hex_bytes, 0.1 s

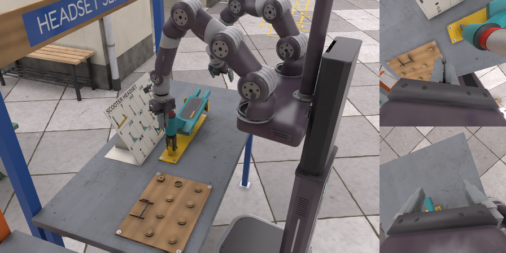R 167 797 1672, 26 84 47, 87 0 -49, 94. L -118 776 1180, -1 100 0, 81 1 58, 8. Base. Camera 1008, -1 55 83, 100 1 0

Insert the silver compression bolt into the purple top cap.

80080080080080080000A8608686F18007FE83AFFA800800800
